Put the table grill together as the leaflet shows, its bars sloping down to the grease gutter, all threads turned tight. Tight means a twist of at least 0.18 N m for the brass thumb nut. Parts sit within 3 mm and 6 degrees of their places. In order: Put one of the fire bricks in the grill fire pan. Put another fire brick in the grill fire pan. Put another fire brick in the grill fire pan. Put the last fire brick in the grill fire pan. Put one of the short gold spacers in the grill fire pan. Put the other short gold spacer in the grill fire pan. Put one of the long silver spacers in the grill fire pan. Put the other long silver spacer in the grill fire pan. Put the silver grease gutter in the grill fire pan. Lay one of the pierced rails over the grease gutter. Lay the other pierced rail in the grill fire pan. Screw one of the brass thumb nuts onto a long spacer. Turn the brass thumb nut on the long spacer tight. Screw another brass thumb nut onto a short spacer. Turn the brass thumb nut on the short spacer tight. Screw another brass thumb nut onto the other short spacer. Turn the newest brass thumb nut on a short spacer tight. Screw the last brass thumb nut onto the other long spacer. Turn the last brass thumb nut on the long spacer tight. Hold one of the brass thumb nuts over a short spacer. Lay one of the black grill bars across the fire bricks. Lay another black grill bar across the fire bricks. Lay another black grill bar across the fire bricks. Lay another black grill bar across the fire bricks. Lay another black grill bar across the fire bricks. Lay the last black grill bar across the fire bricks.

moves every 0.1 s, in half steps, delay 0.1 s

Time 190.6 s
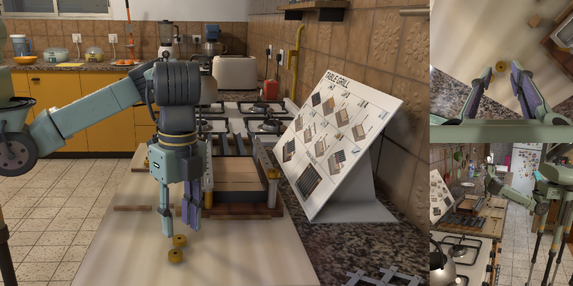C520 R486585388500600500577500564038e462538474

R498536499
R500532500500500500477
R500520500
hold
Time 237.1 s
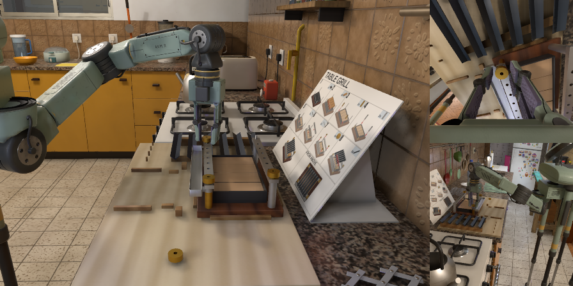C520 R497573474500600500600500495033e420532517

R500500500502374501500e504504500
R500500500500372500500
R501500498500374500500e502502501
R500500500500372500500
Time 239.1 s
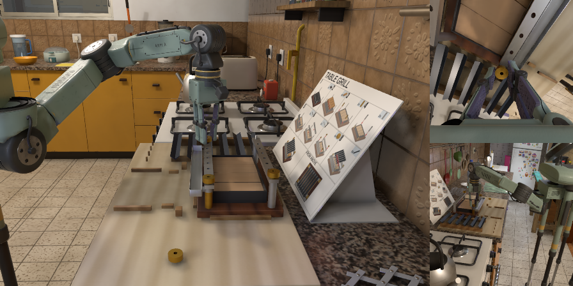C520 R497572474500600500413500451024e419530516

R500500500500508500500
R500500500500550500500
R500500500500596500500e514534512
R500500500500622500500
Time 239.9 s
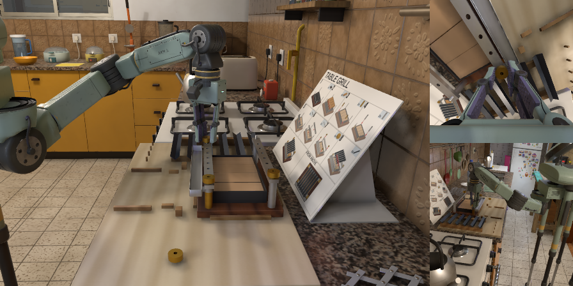C520 R497573474500600500424500565023e425541519

R500500500500626500500e496494500
R500500500500628500500e502504501
R499500502500630500500e496496500
R500500500500628500500e502504501
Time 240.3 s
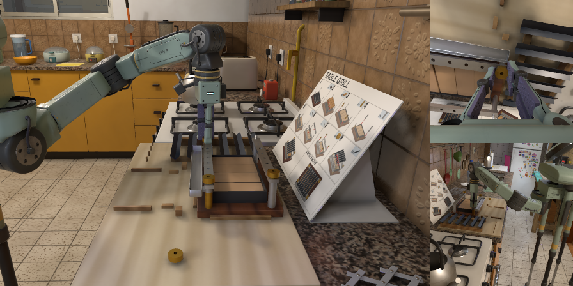C520 R497573474500600500504500600023e424540519

R499500502500626500500e498496499
R500500500500626500500e502504501
R500500500500628500500e496492498
R500500500499628502500e502504501
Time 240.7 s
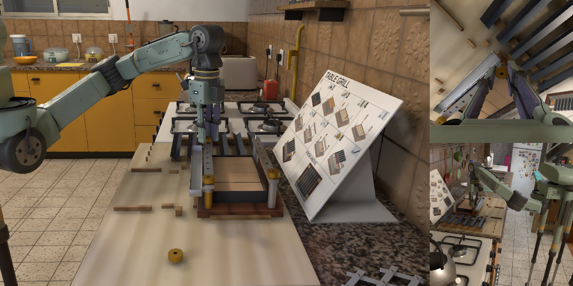C520 R497573474500600500581500559023e424540519

R500500500499626502500e498496499
R500500500499628502500e502506501
R500500500498628499500e498496499
R500500500498628499500e502504501
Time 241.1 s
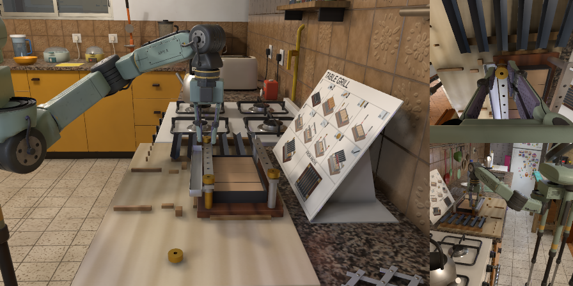C520 R497573474500600500597500475023e424541519

R500500500500628500500e498496499
R500500500500628500500e502504501
R500500500500628500500e498496499
R500500500500630500500e502504501
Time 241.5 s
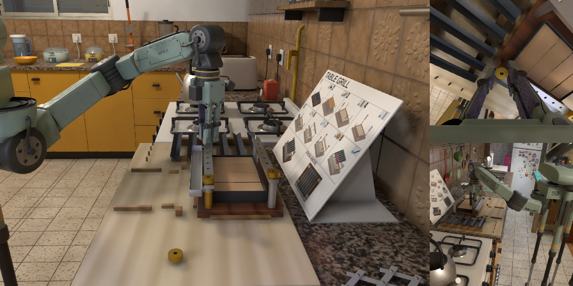C520 R497573474500600501541500409023e424541519

R500500500500622500500
R500500500499576502500e510520503
R500500500499522502510
R500500500500456500500e492484498
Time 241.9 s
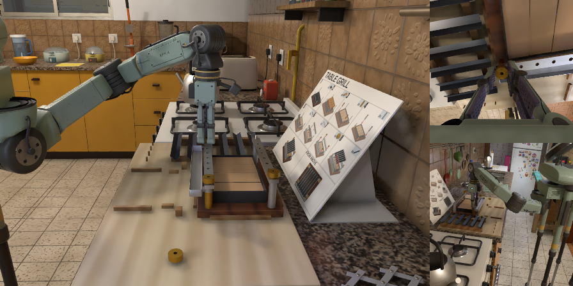C520 R497573474500600500486500401024e426543519

R500500500500414500500
R499500502500428500500e485478499
R500500500500466500500
hold
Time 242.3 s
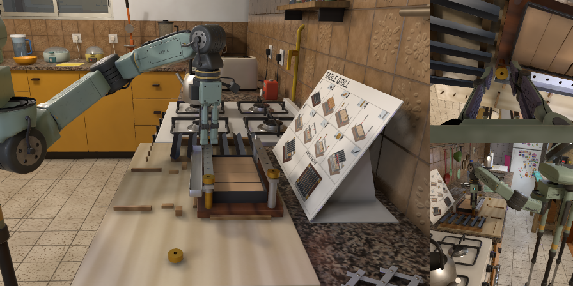C520 R497573474500600500529500404033e424539519

hold
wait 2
R500500500500452500500e490484497
R500500500500402500500
R497500501500372500500e478456491
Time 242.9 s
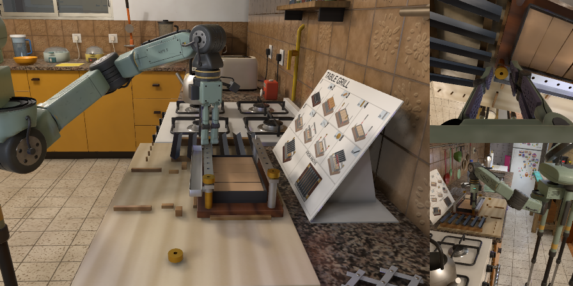C520 R497573474500600500548500412033e422536518

R498500499500372500500e483470493
R500500500500374500500
R500500500500374500500e500502500
R500498500500374500500
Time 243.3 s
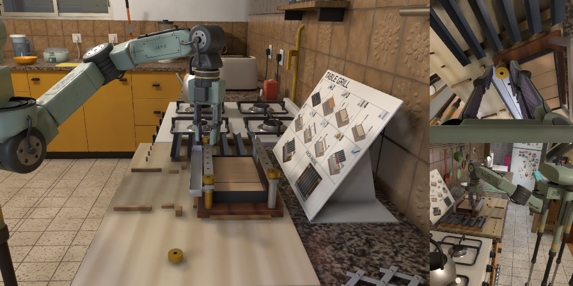C520 R497573474500600500598500482033e420532517

R500500500500370500500e504506502
R500500500500372500500e504504502
R500502500500372500500e504504502
R500500500500372500500e504504500
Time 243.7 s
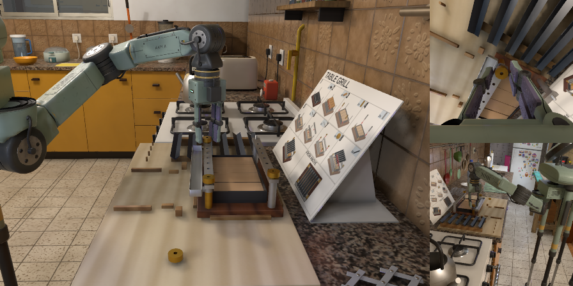C520 R497573474500600500574500567033e420532517

R500500500500374500500
R501500498500374500500e503502499
R500500500502374501500
R502500501499370502500e503502499
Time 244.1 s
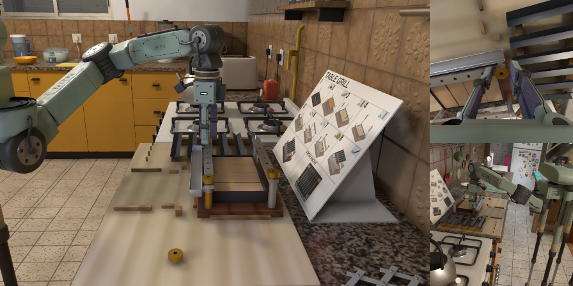C520 R497573474500600500495500600033e420532517

R502500501500372500500e500498500
R500500500500374500500e502504501
R500500500500372500500e502502501
R500500500500372500500e498498499
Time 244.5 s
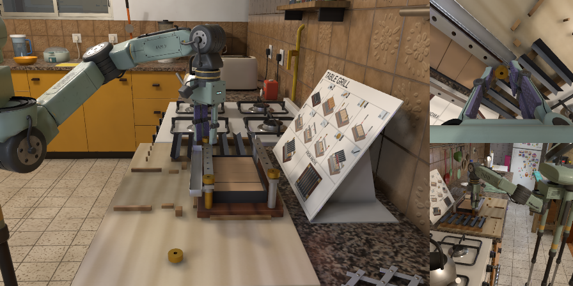C520 R497573474500600500418500558033e420532517

R500500500500372500500e502502501
R500500500500370500500
R500500500500380500482
R499500502500424500500
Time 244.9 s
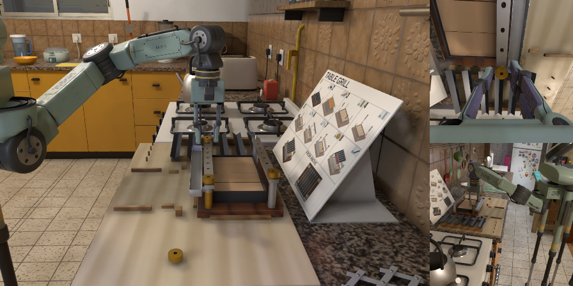C520 R497573474500600500404500472033e419530516

R499500502500470500500
R500500500500494500500
hold
hold
